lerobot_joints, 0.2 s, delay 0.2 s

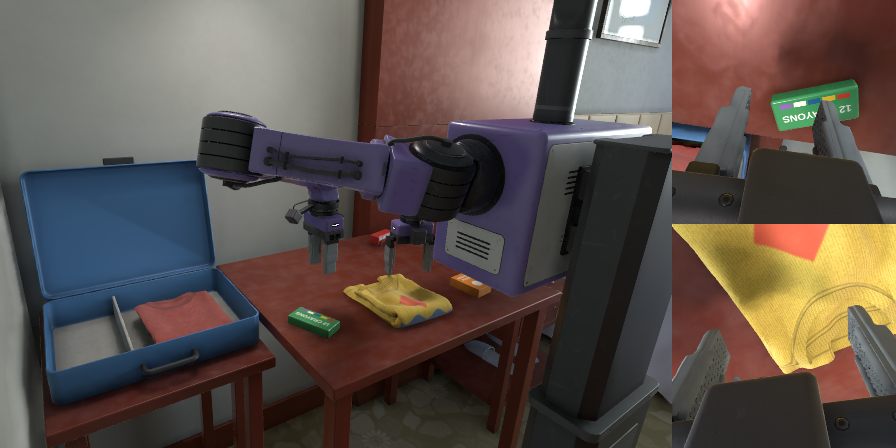R joints 86 25 76 116 -73 -92 -43, 362 -15 143, 0 1 -100, 29 96 1, 94. L joints 107 59 61 124 -66 -87 -2, 412 211 183, 0 0 -100, -100 0 0, 50. Torso joints 759. Base. Camera -354 710 587, 78 -54 -32, -56 -83 4
{"right_j1.pos": 86.1, "right_j2.pos": 25.1, "right_j3.pos": 76.0, "right_j4.pos": 115.5, "right_j5.pos": -72.7, "right_j6.pos": -92.2, "right_j7.pos": -43.4, "right_grip.pos": 100, "left_j1.pos": 106.5, "left_j2.pos": 59.2, "left_j3.pos": 61.0, "left_j4.pos": 123.7, "left_j5.pos": -65.6, "left_j6.pos": -86.9, "left_j7.pos": -2.0, "left_grip.pos": 54, "t1.pos": 758.9, "forward.pos": 0.0, "left.pos": 0.0, "turn_left.pos": 0.0}

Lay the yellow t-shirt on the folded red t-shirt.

{"right_j1.pos": 89.5, "right_j2.pos": 31.6, "right_j3.pos": 74.7, "right_j4.pos": 118.2, "right_j5.pos": -71.0, "right_j6.pos": -91.3, "right_j7.pos": -30.2, "right_grip.pos": 100, "left_j1.pos": 103.8, "left_j2.pos": 51.5, "left_j3.pos": 62.5, "left_j4.pos": 120.9, "left_j5.pos": -65.5, "left_j6.pos": -85.3, "left_j7.pos": 2.2, "left_grip.pos": 54, "t1.pos": 759.6, "forward.pos": 0.2, "left.pos": 0.0, "turn_left.pos": 0.0}
